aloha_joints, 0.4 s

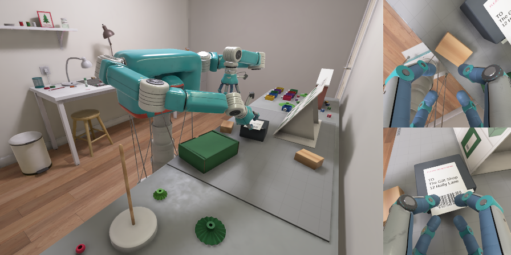R joints 85 16 -79 66 -52 38 -95, 476 174 122, -11 82 -57, 69 -35 -63, 31, tips 0 -22 123, 22 0 123, 0 22 123, -22 0 123. L joints 73 66 -50 139 -79 99 109, 306 221 183, 0 0 -100, 94 35 0, 43, tips 0 28 123, 29 0 123, 0 -28 123, -28 0 123. Torso joints 384. Base. Camera 901 -561 464, -67 60 -43, 66 75 2
[1.279, 1.158, -0.865, 2.418, -1.373, 1.729, 1.898, 0.34, 0.000, 0.028, 0.123, 0.029, 0.000, 0.123, 0.000, -0.028, 0.123, -0.028, 0.000, 0.123, 1.482, 0.275, -1.382, 1.150, -0.899, 0.670, -1.661, 0.24, 0.000, -0.022, 0.123, 0.022, 0.000, 0.123, 0.000, 0.022, 0.123, -0.022, 0.000, 0.123, 0.384, 0.000, 0.000, 0.000]

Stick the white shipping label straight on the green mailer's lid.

[1.281, 1.158, -0.864, 2.418, -1.369, 1.730, 1.898, 0.35, 0.000, 0.029, 0.123, 0.029, 0.000, 0.124, 0.000, -0.029, 0.123, -0.029, 0.000, 0.123, 1.485, 0.260, -1.377, 1.120, -0.977, 0.749, -1.714, 0.24, 0.000, -0.022, 0.123, 0.022, 0.000, 0.123, 0.000, 0.022, 0.123, -0.022, 0.000, 0.123, 0.383, 0.000, 0.000, 0.000]
